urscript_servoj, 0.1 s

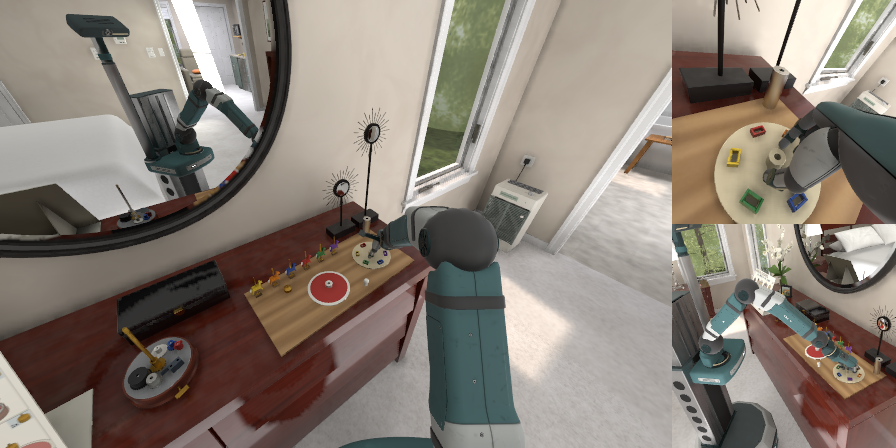R joints -1 37 98 4 31, 709 38 31, 13 31 -94, 92 -40 0, 21, tips 15 22 124, 15 72 126, 7 44 74. Torso joints 489. Base. Camera 27 173 675, 80 0 -60, 0 -100 0
servoj([-0.0117, 0.6384, 1.7073, 0.0758, 0.5353])
rq_move(198)
set_thumb([0.015, 0.022, 0.124])
set_index([0.015, 0.072, 0.126])
set_middle([0.007, 0.044, 0.074])
set_torso([0.489])
set_base([0.000, 0.000, 0.0000])

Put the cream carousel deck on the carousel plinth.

rq_move(220)
set_thumb([0.015, 0.028, 0.124])
set_index([0.014, 0.066, 0.126])
set_base([0.000, 0.000, 0.0005])
